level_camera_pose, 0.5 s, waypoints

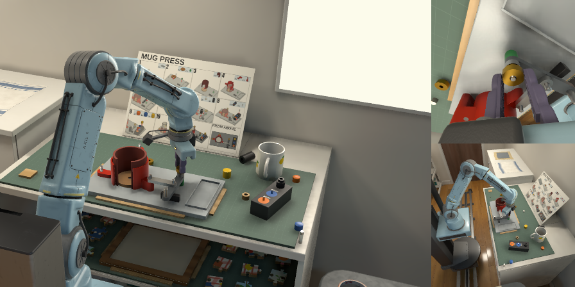R -63 815 1430, -1 100 1, 39 2 -92, 25. Base. Camera 1762, 2 46 89, 100 -5 0
R484704607499600501539502408025 B500500500

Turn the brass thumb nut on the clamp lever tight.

R488703607501600501435501424021
